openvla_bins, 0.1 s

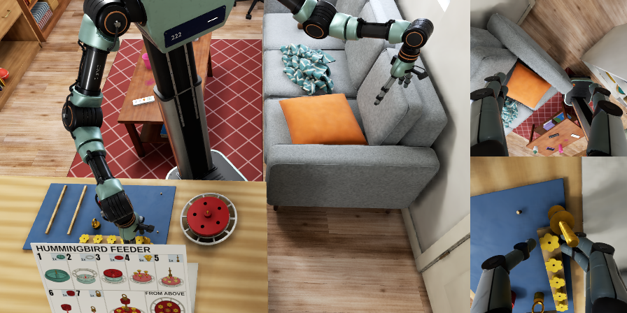R -328 282 1136, 3 59 80, -16 80 -58, 38, tips 0 -28 145, 12 27 146, -12 27 147. L 559 -233 1196, 3 59 80, -79 51 -35, 126, tips 0 75 145, 12 -74 147, -12 -74 147. Base. Camera 1111, -3 -60 -80

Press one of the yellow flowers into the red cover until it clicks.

128 128 128 128 128 128 77 128 128 128 128 128 128 128 128 128 128 128 128 128 128 128 255 128 128 128 128 128 128 128 128 128 128 128 128
